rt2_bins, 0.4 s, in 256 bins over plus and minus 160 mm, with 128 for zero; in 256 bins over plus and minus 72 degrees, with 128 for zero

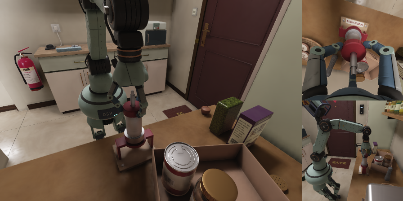R 511 -8 218, 0 0 -100, 36 93 0, 56, tips 0 -34 146, 33 18 146, -32 19 146. Camera 842 -136 474, -72 42 -55, 49 87 3

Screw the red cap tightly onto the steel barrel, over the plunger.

0 127 129 128 128 128 43 181 128 128 128 127 129 128 128 128 128
